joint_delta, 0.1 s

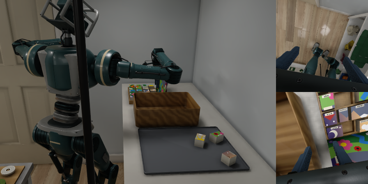R joints 71 67 -63 103 -96 100 -80, 441 -359 147, 1 0 -100, 92 40 1, 54. L joints 101 65 -91 121 -81 95 -99, 379 263 191, 0 0 -100, 42 -91 0, 110. Torso joints 405. Base. Camera -935 -716 630, 88 31 -35, 34 -94 1

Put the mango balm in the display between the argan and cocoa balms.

R473606515576536479480500 B500500500
